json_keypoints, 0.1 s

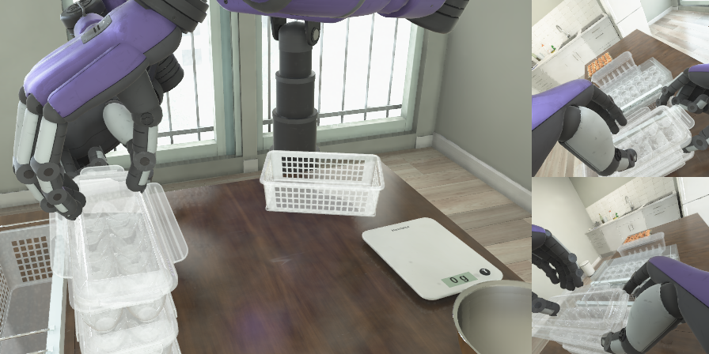R 971 246 185, 48 72 -50, 83 -56 0, 60, tips 26 24 218, 26 142 219, 11 79 110, -18 75 98, -39 73 89. L 1039 348 272, -4 -5 -100, -83 56 0, 56, tips 27 -38 217, 37 -123 220, 7 -117 219, -22 -122 213, -48 -125 191. Camera 1415 884 590, -73 -52 -45, -58 82 -1
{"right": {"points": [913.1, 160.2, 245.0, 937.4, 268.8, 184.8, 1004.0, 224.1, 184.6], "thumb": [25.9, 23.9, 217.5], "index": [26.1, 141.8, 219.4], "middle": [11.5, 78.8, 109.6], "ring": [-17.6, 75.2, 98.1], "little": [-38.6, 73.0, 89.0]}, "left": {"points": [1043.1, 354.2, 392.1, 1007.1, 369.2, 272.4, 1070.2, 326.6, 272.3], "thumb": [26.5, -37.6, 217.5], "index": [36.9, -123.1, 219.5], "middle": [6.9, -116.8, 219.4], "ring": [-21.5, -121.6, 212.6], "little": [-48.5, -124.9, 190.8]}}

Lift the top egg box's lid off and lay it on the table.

{"right": {"points": [913.1, 160.2, 245.1, 943.5, 264.7, 184.9, 997.9, 228.2, 184.8], "thumb": [28.1, 58.8, 211.7], "index": [29.4, 106.5, 214.3], "ring": [-18.4, 75.3, 98.2], "little": [-37.2, 72.5, 89.4]}, "left": {"points": [1043.6, 354.3, 391.9, 1010.8, 367.1, 272.2, 1067.4, 328.8, 272.1], "thumb": [26.5, -41.6, 217.5], "index": [36.9, -118.1, 219.5], "middle": [6.9, -111.8, 219.4], "ring": [-21.5, -116.6, 212.6], "little": [-48.5, -119.9, 190.8]}}
